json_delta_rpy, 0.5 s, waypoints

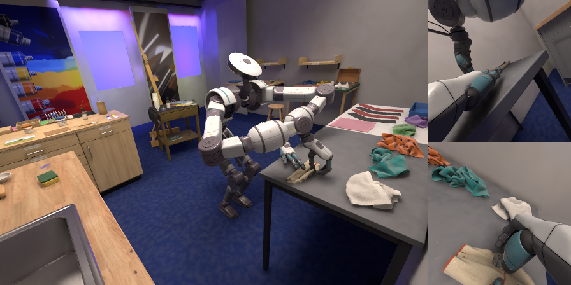R 765 -144 836, -13 11 -99, 99 6 -13, 20, tips 22 38 153, 30 78 155, 6 78 154. L 606 -122 747, 36 -23 -90, -77 48 -43, 36, tips 73 -128 92, 38 -177 119, 6 -191 124. Base. Camera 1107 -1068 1407, -72 57 -41, 65 76 -8

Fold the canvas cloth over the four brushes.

{"right": {"position": {"x": 9.7, "y": -0.2, "z": 25.7}, "thumb": {"thumb_x": 0.1, "thumb_y": -0.3, "thumb_z": 0.2}, "index": {"index_x": 0.0, "index_y": -0.1, "index_z": 0.0}, "middle": {"middle_x": 0.1, "middle_y": 0.1, "middle_z": 0.6}}, "left": {"position": {"x": 11.4, "y": -1.2, "z": -0.6}, "rotation": {"roll": 0.3, "pitch": 0.2, "yaw": 0.8}, "grip": 0.29, "thumb": {"thumb_x": -0.3, "thumb_y": -0.1, "thumb_z": 0.0}, "index": {"index_x": -0.1, "index_y": 0.4, "index_z": 1.0}, "middle": {"middle_x": 0.0, "middle_y": 1.3, "middle_z": 1.5}}}
